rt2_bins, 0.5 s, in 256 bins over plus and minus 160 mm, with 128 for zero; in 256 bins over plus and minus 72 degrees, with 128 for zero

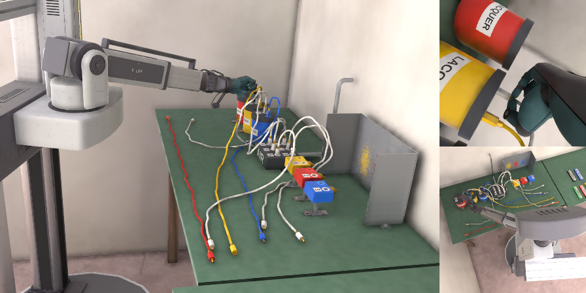R 548 659 947, 96 -10 -24, 10 99 1, 0, tips 18 38 104, 19 55 102, 7 33 73, -8 29 66, -17 31 59. Base. Camera 611 -1306 1518, -10 92 -38, 99 13 5

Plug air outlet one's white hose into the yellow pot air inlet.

0 130 126 121 128 128 128 255 128 128 128 128 128 128 128 129 132 128 128 132 127 129 131 128 128 128
